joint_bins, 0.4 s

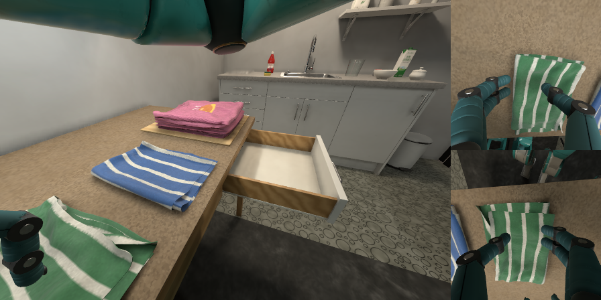R joints 82 19 -72 103 75 -96 -16, 332 54 894, 3 -5 -100, -41 91 -6, 50, tips 0 -34 145, 12 33 147, -12 33 147. L joints 93 53 -93 93 -84 67 -8, 490 156 895, 3 -4 -100, 40 -92 5, 50, tips 0 34 145, 12 -33 147, -12 -33 147. Torso joints 487. Base. Head -46 32. Camera 171 -64 1066, 60 -61 -52, -72 -70 0

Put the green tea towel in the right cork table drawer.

127 106 120 108 119 134 132 102 128 128 128 128 128 128 128 128 128 122 125 126 127 122 122 129 101 128 128 128 128 128 128 128 128 128 128 128 128 128 128 128
